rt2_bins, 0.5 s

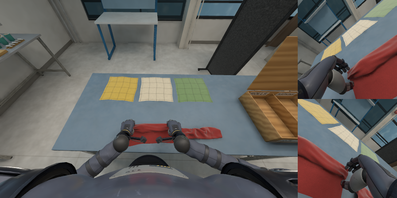R 347 -137 51, 12 -1 -99, 99 -1 12, 35, tips 15 22 124, 21 72 125, 4 73 125, -12 73 122, -28 75 110. L 350 110 51, 12 0 -99, -99 1 -12, 36, tips 15 -21 124, 21 -72 125, 4 -73 125, -13 -73 122, -28 -75 110. Base. Head 0 54. Camera 123 0 716, 58 0 -81, 0 -100 0

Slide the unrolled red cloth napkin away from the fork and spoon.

0 151 128 135 129 147 128 154 128 128 128 128 129 128 128 128 128 128 129 128 128 128 128 152 127 135 127 146 128 153 128 128 128 128 128 128 128 127 128 128 127 128 128 128 128 128 128 128 128 128
